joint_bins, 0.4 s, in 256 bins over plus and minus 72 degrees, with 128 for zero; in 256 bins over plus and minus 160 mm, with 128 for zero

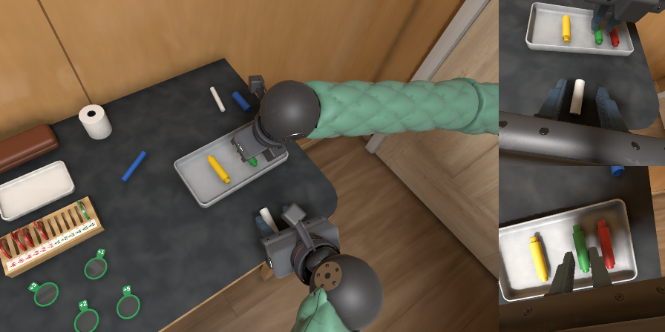R joints 16 76 -11 114 60 -92 67, 663 -636 861, 26 -24 -94, -68 -73 0, 22. L joints 77 -8 -90 98 -144 63 59, 589 -494 869, 44 -63 -64, -82 -57 0, 44. Torso joints 555. Camera 632 -263 1419, 4 -51 -86, -98 -20 8

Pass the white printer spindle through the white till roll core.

144 120 123 112 132 115 122 105 128 128 128 128 128 128 128 102 128
